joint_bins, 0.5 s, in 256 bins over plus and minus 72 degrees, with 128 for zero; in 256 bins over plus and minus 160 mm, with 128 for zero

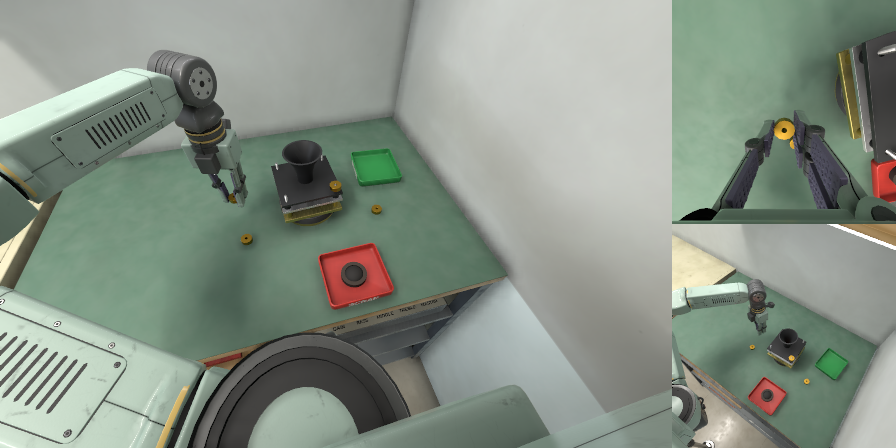R joints -66 109 86 106 71 88 -24, 694 88 90, 0 0 -100, -29 -96 0, 24. Torso joints 597. Base. Head -15 52. Camera 228 -20 520, 60 -16 -79, -26 -96 0

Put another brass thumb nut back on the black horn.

143 134 118 113 121 141 28 32 129 128 128 128 128 128
